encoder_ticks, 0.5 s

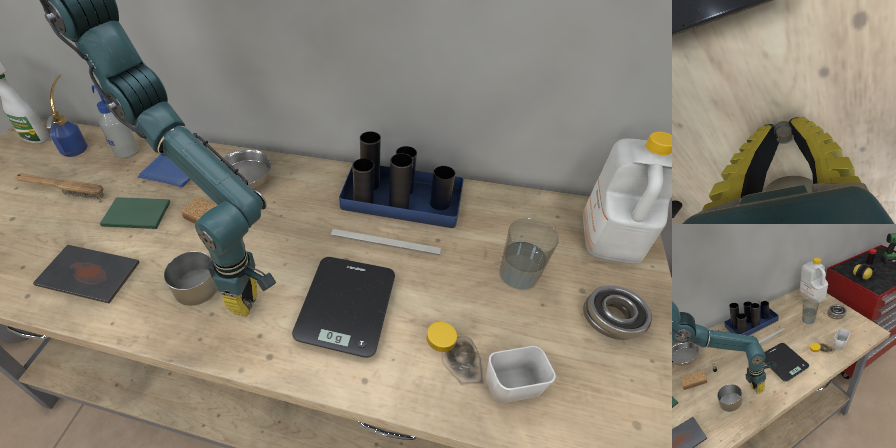R joints 22 -4 18 52 0 -66 -22, 265 -175 7, 0 0 -100, 0 -100 0, 18. Torso joints 633. Base. Camera 645 -653 824, -23 66 -72, 96 28 -5
2303,2003,2250,2639,2048,1303,1793,18,633,0,0,2048

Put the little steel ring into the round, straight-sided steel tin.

2307,1878,2356,2797,2048,1162,1789,14,633,0,0,2048
